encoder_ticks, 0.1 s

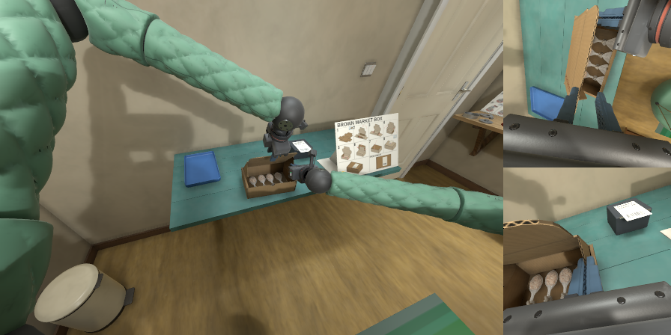R joints 69 54 -88 126 6 -58 81, 765 -135 130, 88 26 -41, 27 -96 -2, 2. L joints 123 20 -118 119 86 -72 24, 672 -26 255, 40 12 -91, -87 -27 -42, 29. Torso joints 625. Base. Head 4 39. Camera 147 11 616, 77 6 -63, 8 -100 0
2832,2659,1047,3486,2118,1388,2972,2,3442,2273,708,3404,3022,1234,2319,29,625,0,0,2048,2098,2490

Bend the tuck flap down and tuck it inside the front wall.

2833,2659,1047,3485,2121,1390,2972,0,3439,2273,706,3402,3018,1235,2319,29,625,0,0,2048,2098,2490
